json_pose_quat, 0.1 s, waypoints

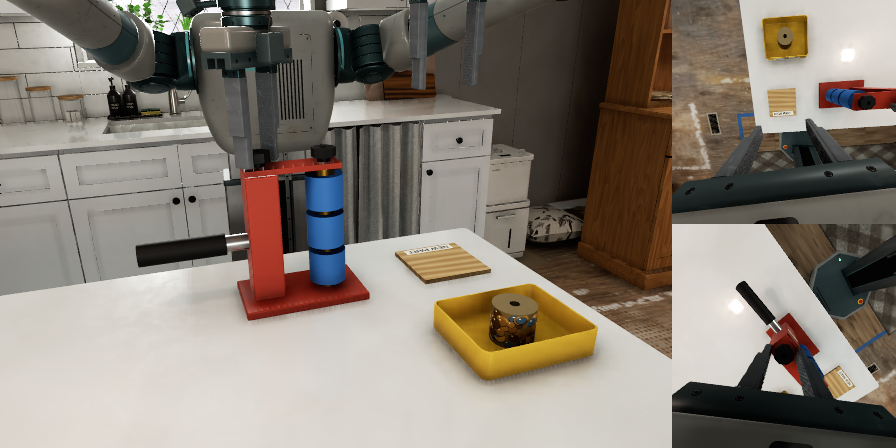R 570 -61 224, 0 0 -100, -74 67 0, 45. L 518 232 309, 0 0 -100, 17 -98 0, 80. Base. Camera 1287 -101 388, -92 19 -35, 21 98 -2
{"right": {"position": [0.570, -0.061, 0.224], "rotation": [0.001, -0.405, 0.914, -0.001], "gripper": 0.045}, "left": {"position": [0.518, 0.232, 0.309], "rotation": [0.001, -0.996, -0.087, -0.001], "gripper": 0.080}, "base": [0.000, 0.000, 0.000]}

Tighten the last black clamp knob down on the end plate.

{"right": {"position": [0.569, -0.062, 0.224], "rotation": [-0.001, -0.809, 0.588, 0.001]}, "left": {"position": [0.518, 0.233, 0.309], "rotation": [0.000, -0.996, -0.093, 0.001]}}
